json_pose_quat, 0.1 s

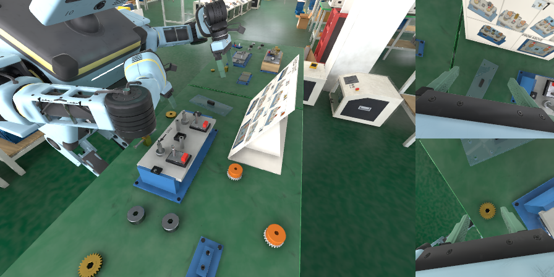R 271 151 76, 11 31 -94, 94 -34 -1, 70. L 480 320 196, 31 0 -95, 1 -100 0, 110. Base. Camera 683 -446 533, -25 68 -69, 93 36 2
{"right": {"position": [0.271, 0.151, 0.076], "rotation": [0.098, -0.808, -0.565, -0.134], "gripper": 0.070}, "left": {"position": [0.480, 0.320, 0.196], "rotation": [0.000, -0.988, -0.007, -0.157], "gripper": 0.110}, "base": [0.000, 0.000, 0.000]}

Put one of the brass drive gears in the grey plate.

{"right": {"position": [0.274, 0.152, 0.047], "rotation": [0.082, -0.853, -0.501, -0.124]}}
